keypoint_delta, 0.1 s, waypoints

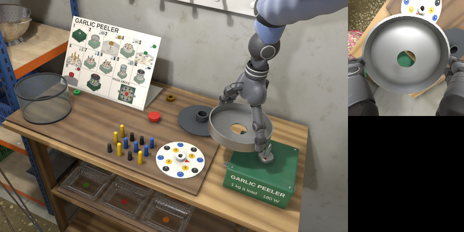R 246 563 679, 0 100 3, -33 -3 94, 152, tips 0 -106 167, 15 107 167, -15 107 167. Camera 752, 4 63 78, 100 -7 0

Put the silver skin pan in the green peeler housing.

R565479469500499498501501499t500532512i500471511m500476510
